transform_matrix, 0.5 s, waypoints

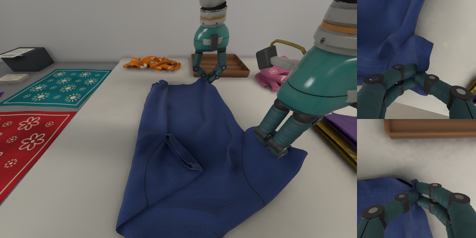R 585 -98 847, 10 -11 -99, 0 -99 11, 0, tips 0 -6 143, 12 7 145, -12 7 146. L 312 -167 870, 1 -12 -99, 41 -91 11, 0, tips 0 6 142, 12 -6 145, -12 -7 144. Base. Head 0 45. Camera 189 0 1047, 71 0 -71, 0 -100 0
right matrix: 0.995 0.003 0.101 0.585 0.014 -0.994 -0.113 -0.098 0.100 0.114 -0.988 0.847; gripper: 0.000; thumb: 0.000 -0.006 0.143; index: 0.012 0.007 0.145; middle: -0.012 0.007 0.146
left matrix: 0.914 0.406 0.009 0.312 0.404 -0.907 -0.121 -0.167 -0.041 0.114 -0.993 0.870; gripper: 0.000; thumb: 0.000 0.006 0.142; index: 0.012 -0.006 0.145; middle: -0.012 -0.007 0.144
base: 0.000 0.000 0.000
head: 0.001 0.787

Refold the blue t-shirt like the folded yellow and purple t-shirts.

right matrix: 0.993 0.001 0.121 0.585 0.016 -0.992 -0.124 -0.096 0.120 0.125 -0.985 0.850; gripper: 0.001; thumb: 0.000 0.004 0.139; index: 0.012 -0.002 0.141; middle: -0.012 -0.002 0.141
left matrix: 0.923 0.384 0.006 0.312 0.380 -0.913 -0.148 -0.162 -0.051 0.139 -0.989 0.874; thumb: 0.000 -0.002 0.138; index: 0.012 0.001 0.141; middle: -0.012 0.000 0.142
